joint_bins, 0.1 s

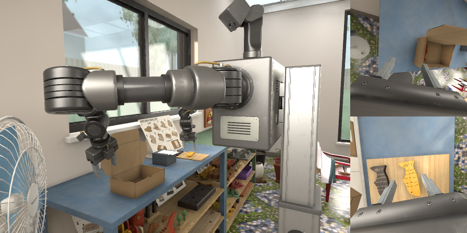R joints 87 39 -124 51 -62 1 6, 609 -575 61, 6 -32 -95, -98 -19 0, 67. L joints 90 53 -99 111 -54 -4 -37, 535 257 161, 25 -37 -89, -9 -93 36, 69. Torso joints 775. Base. Camera -152 871 447, 52 -85 -10, -86 -52 -1

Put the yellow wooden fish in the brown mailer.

124 126 128 123 131 129 127 155 128 128 128 128 128 128 128 161 128 128 128 128
